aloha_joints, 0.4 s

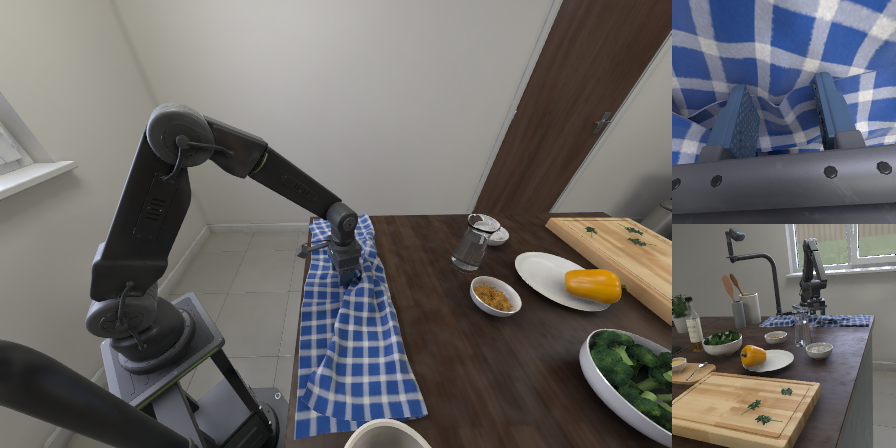R joints 16 29 105 0 45 12, 400 -163 16, 0 0 -100, 46 89 0, 47. Camera 83 -440 492, 59 55 -59, 69 -73 0
[0.274, 0.515, 1.839, -0.002, 0.786, 0.201, 0.50]

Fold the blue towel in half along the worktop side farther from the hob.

[0.276, 0.518, 1.842, -0.002, 0.781, 0.199, 0.47]
